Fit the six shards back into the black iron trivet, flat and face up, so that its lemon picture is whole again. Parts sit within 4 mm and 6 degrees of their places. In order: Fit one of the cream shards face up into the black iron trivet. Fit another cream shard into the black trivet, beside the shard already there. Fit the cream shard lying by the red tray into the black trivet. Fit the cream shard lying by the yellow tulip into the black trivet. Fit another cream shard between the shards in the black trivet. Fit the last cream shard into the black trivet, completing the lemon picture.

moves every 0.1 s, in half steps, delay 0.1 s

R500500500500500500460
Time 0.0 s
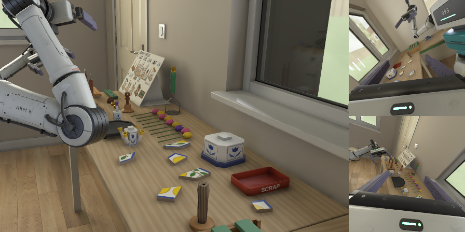C517 R425517510512529595598479494128e453559421 L388553585559507419424540448128e296585599

R506504505497504500460
R517510513491508498460
R529524525487514497500
R539542535481518498460
R545556540478522498461
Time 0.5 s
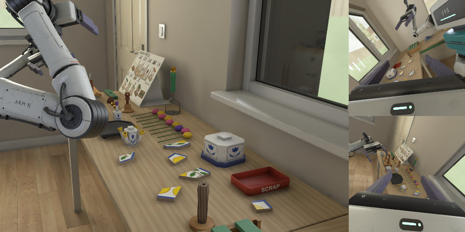C517 R431523515521538590596477487085e454552420 L388553585559507419424540448128e296585599

R546566538478524503500
R543574536478524506500
R543580533478524506500
R541586532478526508500
R538590529479526511500
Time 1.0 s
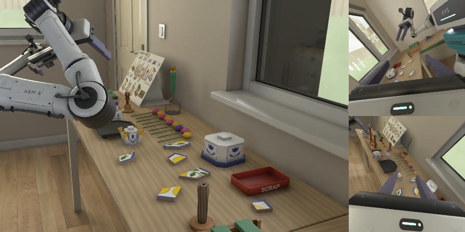C517 R444544525538558572592477470064e457551432 L388553585559507419424540448128e296585599

R535596527480526512500e504508534
R533600526482526514500e502512530
R532604520482526516500
R529610518482526519500
R525612517486528522500
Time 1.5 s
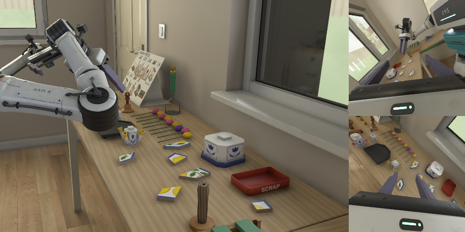C517 R453572532543575550585483451064e457557441 L388553585559507419424540448128e296585599

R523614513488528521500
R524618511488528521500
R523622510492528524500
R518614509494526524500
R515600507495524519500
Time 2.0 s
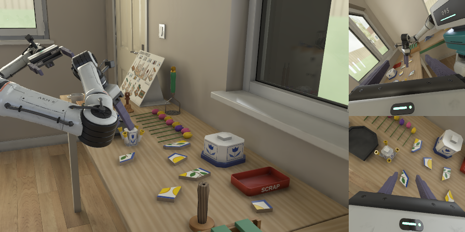C517 R459605535536588531572495430064e454570446 L388553585559507419424540448128e296585599

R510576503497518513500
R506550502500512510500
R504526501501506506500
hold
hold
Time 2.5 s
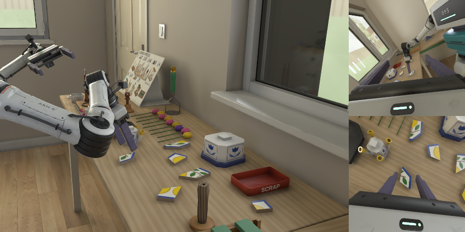C517 R461618535531591526564500423064e452575446 L388553585559507419424540448128e296585599

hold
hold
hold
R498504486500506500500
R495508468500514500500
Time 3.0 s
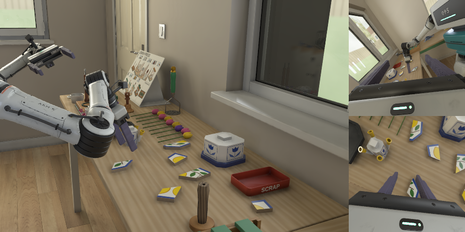C517 R461618534532591526563500422064e452575445 L388553585559507419424540448128e296585599

R492512451500522500500
R491516443500526500500
R494520449500522500500
R494522462500516500500
R496528479
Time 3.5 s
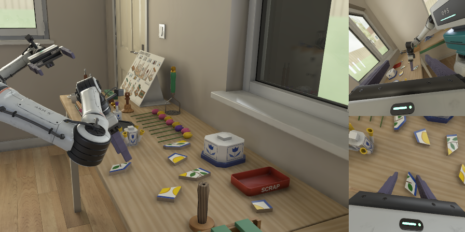C517 R459622521536591519547500411064e451577437 L388553585559507419424540448128e296585599

R499532494
R500524500500502500500
R499512502
R500510500499500502500
R500510500499500502460
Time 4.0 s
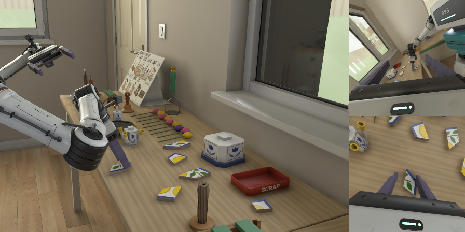C517 R459626521537591518545500411064e450578436 L387553585559507419425540448128e296585599

R500510500500500503460
R498510499500500503460
hold
R499510502502498501460
R498510503502498501460
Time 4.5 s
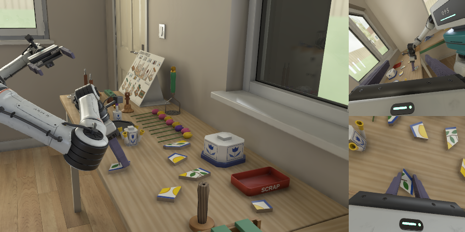C517 R459626521537591519545500411026e450578436 L387553585559507419425540448128e296585599

R498510499500500503500
hold
hold
hold
hold
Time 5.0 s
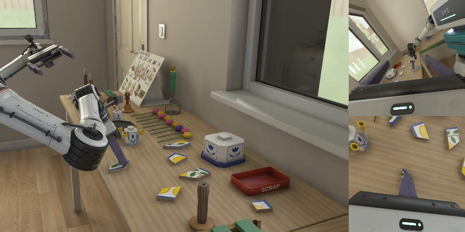C517 R459626521537591519545500411000e450578436 L387553585559507419425540448128e296585599

R500510500
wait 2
R500496500
R498480499499500502540
R491468493499500502540
R481470485499498502540
R489484489500498500540
R497496498500500500540
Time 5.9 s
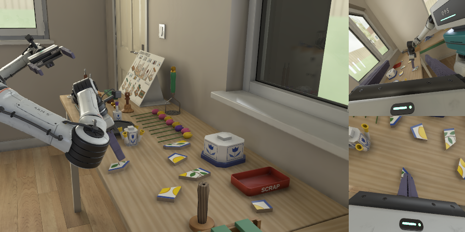C517 R456621518535592519546500411023e451576435 L388553585559507419424540448128e296585599

R500500500498500499530
hold
R500500500500500500500
hold
hold
R500514500
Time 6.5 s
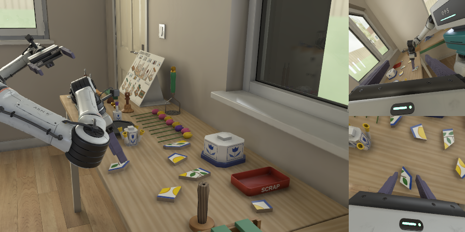C517 R456620518536592518546500411064e451576435 L388553585559507419424540448128e296585599

R500526500
R500528500
R500524500
R500518500
R500512500502498501500
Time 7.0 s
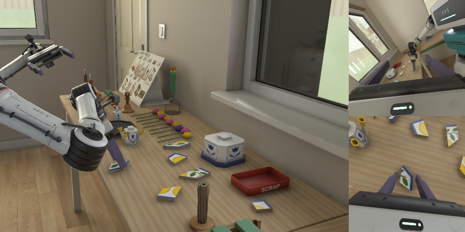C517 R456627518536592518546500411064e450578434 L388553585559507419424540448128e296585599

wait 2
R500500500
R500500500500500500460
R500500500500500500460
R500500500500500500460
hold
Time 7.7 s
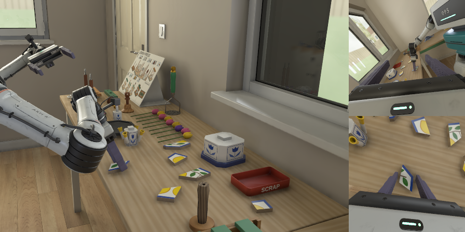C517 R456628518535592519547500412063e449578433 L388553585559507419424540448128e296585599

hold
R500500500500500500460
R500500500500500500490
R500500500500500500490
R500500500500500500490
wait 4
R503484500500502500500
R506468499500504500500
R513454500500510500500
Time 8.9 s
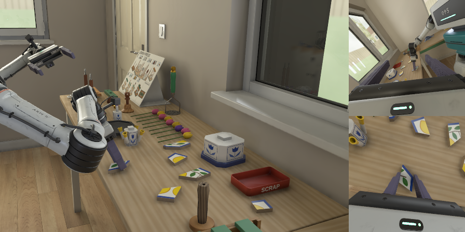C517 R457625518535592519546501411046e450577434 L388553585559507419424540448128e296585599

R523440500500518500500
R533428500500526500500e519462530
R538420499500532500500e527436534
R542414498500534500500e527422534
R544416499500534500500e522422530
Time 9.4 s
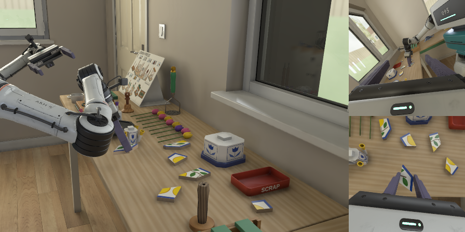C517 R465606518538592510524501403046e456564442 L388553585559507419425540448128e296585599

R544442499500534500500e514438524
R542472498500534500500e508456519
R537490498498530499500e506468512
R531498499501524498500e503474512
R523500500501516498500e502478507
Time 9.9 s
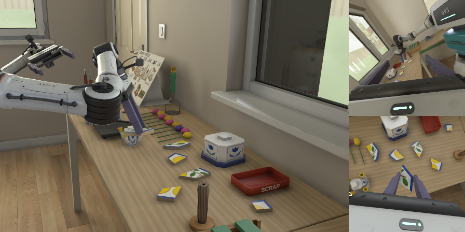C517 R476596518539592498494500400046e458552447 L388553585559507419424540448128e296585599

R514500498500510500500e502486501
R506498499
hold
hold
B500500501
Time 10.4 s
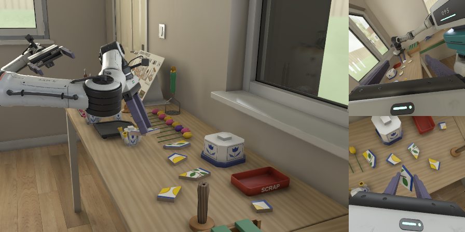C517 R479595517539592495487500401046e458550448 L388553585559507419424540448128e296585599

B502500508
B505500520
R500500503 B509500534
B512501547
R499500504 L498500503 B515501558
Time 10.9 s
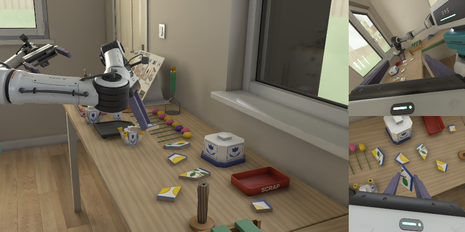C517 R477596535540592499497501400046e464550463 L380553593567507426430540441128e287585598

B517501566
R499500502 B517501570
B517501571
L498500499 B517501569
B517501564
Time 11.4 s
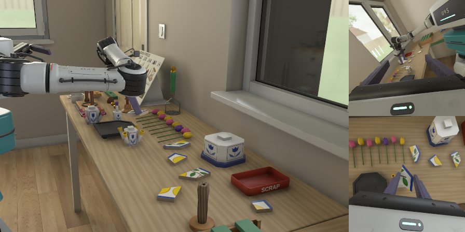C517 R463596579539592509523500403046e469550507 L354553609584507446448540425128e263585589

B515501556
L501500498 B511501546
B508500534
R501498498 B505500521
R502500497 L503500500
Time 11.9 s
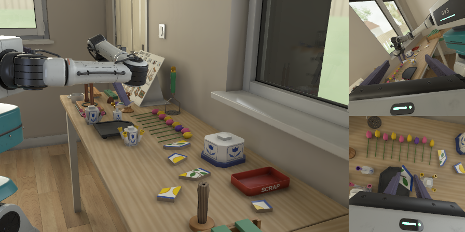C517 R450596604537592515539500408046e467550533 L337553616591507460461540417128e250585582

R502500497 L503500500
hold
hold
hold
hold
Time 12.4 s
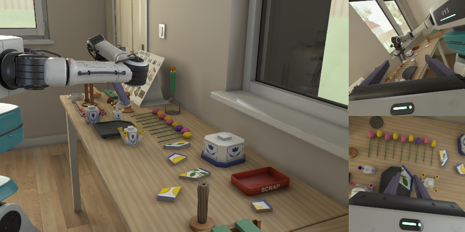C517 R450596603536592516539500408046e468550532 L337553616591507460461540417128e251585582

R500520500e502496497
R500544497e506502489
R500572497e505518486
R500592497e503530490
R501580498
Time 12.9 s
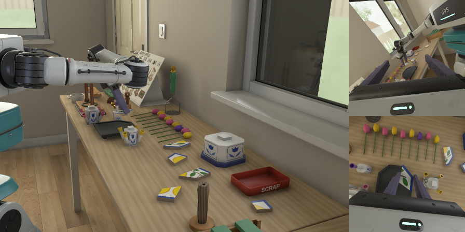C517 R450611603537592516539500408046e468553531 L337553616591507460461540417128e251585582

R501554498
R498526499
hold
hold
hold
R498504499500502500500
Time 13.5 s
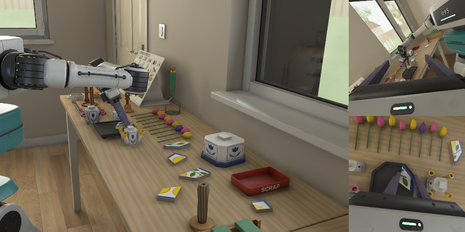C517 R450618602536592516539500408046e468557530 L337553616591507460461540417128e251585582

R498508499
R498512499
R500514500
R500514500
R500512500
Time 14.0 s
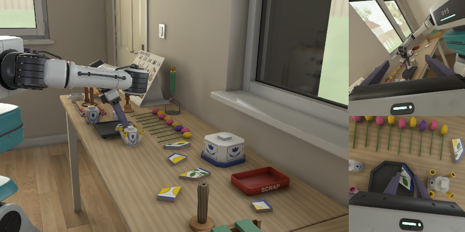C517 R450621602537592515538500407046e468558530 L337553616591507460461540417128e251585582

R501510498
R503506500500500500510
R503504500500500500509
R501502498
hold
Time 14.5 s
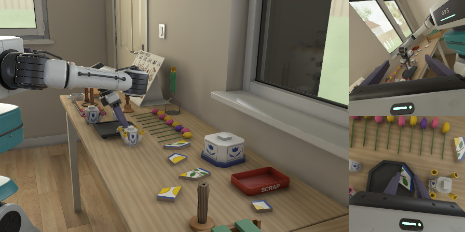C517 R450623602537592516538501407051e468559530 L337553616591507460461540417128e251585582

hold
hold
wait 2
R500480500
R502460497500500500513
R509438489500496500500
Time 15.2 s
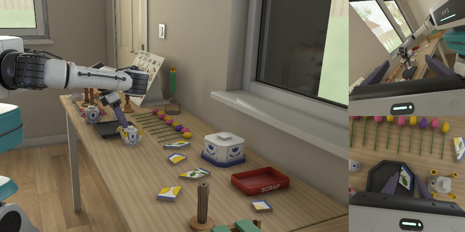C517 R450620602537592515538500407055e468557530 L337553616591507460461540417128e251585582

R517426478500492500500
R535420461500488500500
R549422444499484502500
R557434433499482502500
R563446425498484499500
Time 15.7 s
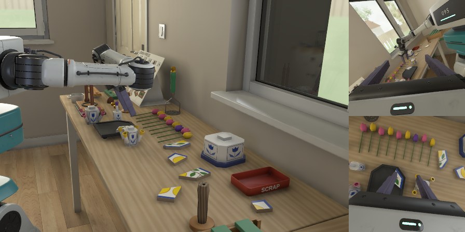C517 R459600592534592520548501412068e477548512 L337553616591507460461540417128e251585582

R570460420498484499500
R571472418500484500500
R572484414500484500500
R573494412497482500500
R572506414497482500500
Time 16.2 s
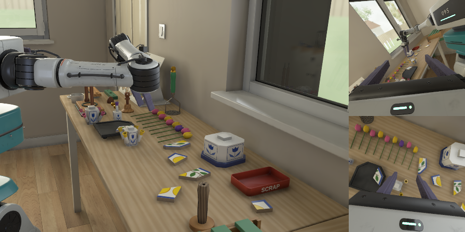C517 R478591569531592525562501421068e478543477 L337553616591507460461540417128e251585582

R573516415500484500500
R571530418500484500500e460486395
R567544420498482499500e458492411
R560560430498482499500
R549574440500484500500
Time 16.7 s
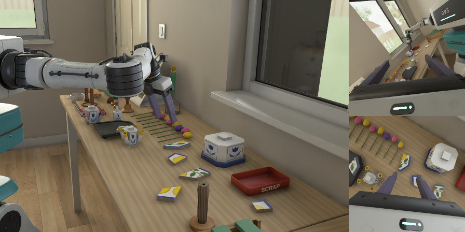C517 R498599546526592529574500433068e467539450 L337553616591507460461540417128e251585582

R535578459500486500500
R521574476498488499500
R509556489498490499500
R501534498
R500516500500498500500
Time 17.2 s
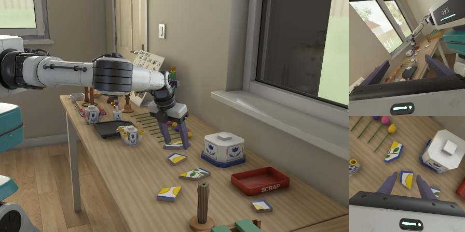C517 R505618538523592532582500442068e465538448 L337553616591507460461540417128e251585582

hold
hold
hold
R500518500
R500534500e505508506
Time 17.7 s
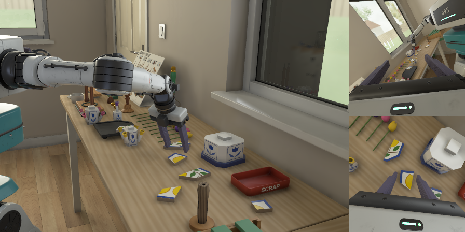C517 R505621538522592532582500443068e465538448 L337553616591507460461540417128e251585582

R500534500
R500526500501500498500
R500518500
R500510500
R500506500
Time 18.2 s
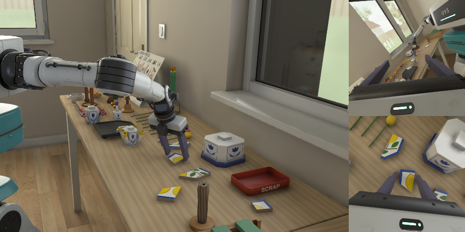C517 R505627538523592533582500443068e466539449 L337553616591507460461540417128e251585582

R500502500
hold
R500500500500500500460
R500500500500500500460
R500500500500500500460
hold
R500500500500500500460
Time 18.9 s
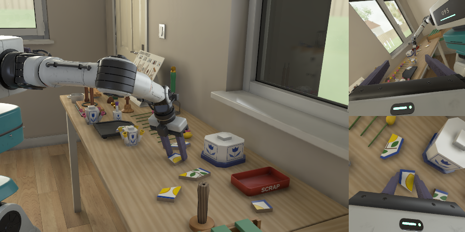C517 R505628538523592533582500443052e466539449 L337553616591507460461540417128e251585582

R500500500500500500490
R500500500500500500490
R500500500500500500490
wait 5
R500486500500498500500
R499470502500494500500
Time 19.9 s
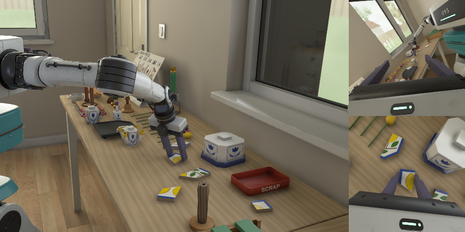C517 R505626538523592533582500443052e466539449 L337553616591507460461540417128e251585582

R494452505500484500500
R487440510500472500500
R477434517500460500500
R466434527500450500500e500508500
R457438535500448500500e509514512
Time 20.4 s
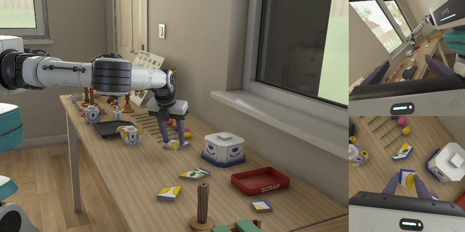C517 R500610542512592538596499471052e464539447 L337553616591507460461540417128e251585582

R451444540502448501500
R446454544502448501500
R442460546500448500500
R440464547500448500500
R439470549500448500500
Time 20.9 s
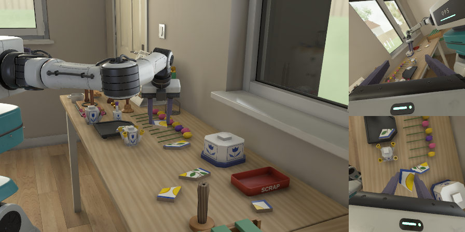C517 R484597554492592539598500521052e470541455 L337553616591507460461540417128e251585582

R436476549500448500500
R435482551500448500500
R435486551500448500500
R435490551500448500500
R435494551502448501500
